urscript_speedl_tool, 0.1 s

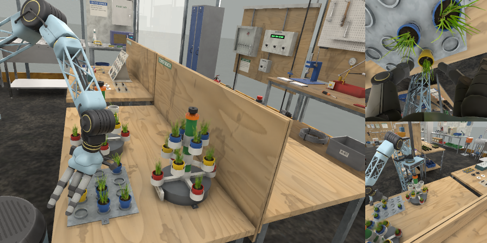R -313 581 720, -27 96 4, -14 0 -99, 59, tips 0 -42 176, 30 125 157, 0 40 178, -30 125 157. Camera 1408, 4 37 93, 99 -10 0

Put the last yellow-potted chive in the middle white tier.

speedl(in_tool([0.015, -0.003, 0.043, 0.00, 0.00, 0.00]), a=5)
rq_move(168)
set_thumb([0.000, 0.030, 0.000])
set_index([0.000, 0.000, 0.000])
set_middle([0.000, -0.030, 0.000])
set_ring([0.000, 0.000, 0.000])
